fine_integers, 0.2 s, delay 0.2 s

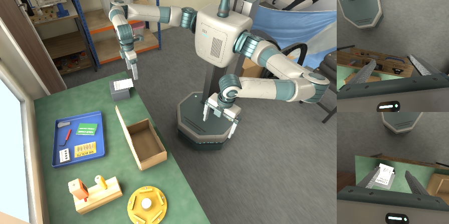R 575 -223 980, -1 0 -100, 33 94 0, 92. L 565 370 1000, 0 0 -100, 0 100 0, 128. Base. Camera 1119 597 1815, -44 -43 -78, -69 72 -1
57510,-22316,97972,-5280,-30898,-5,9200,56490,37004,100005,15,-31394,40,12800,0,0,0

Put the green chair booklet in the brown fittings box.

63373,-32731,95542,-9943,-29774,73,9200,56491,37008,100009,15,-31402,23,12800,-1,2,-1
